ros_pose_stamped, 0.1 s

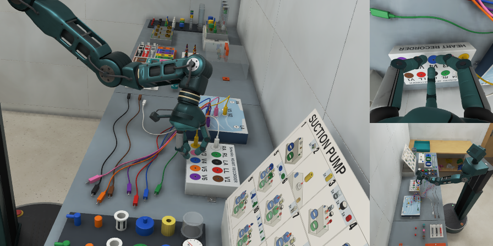R 526 -349 82, 18 2 -98, 71 70 14, 22, tips 0 -19 153, 16 9 152, -17 10 152. Base. Camera 242 -1289 705, 23 85 -48, 97 -22 9
pose: {position: {x: 0.5259, y: -0.3494, z: 0.0816}, orientation: {x: 0.388, y: 0.917, z: 0.042, w: 0.078}}
gripper: {position: 0.0215}
thumb: {thumb_x: 0.0000, thumb_y: -0.0188, thumb_z: 0.1528}
index: {index_x: 0.0164, index_y: 0.0095, index_z: 0.1519}
middle: {middle_x: -0.0168, middle_y: 0.0097, middle_z: 0.1521}
base: {forward: 0.0000, left: 0.0000, turn_left: 0.000}

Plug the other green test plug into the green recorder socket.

pose: {position: {x: 0.5059, y: -0.3627, z: 0.0784}, orientation: {x: 0.361, y: 0.931, z: -0.026, w: 0.048}}
index: {index_x: 0.0163, index_y: 0.0094, index_z: 0.1519}
middle: {middle_x: -0.0171, middle_y: 0.0093, middle_z: 0.1521}
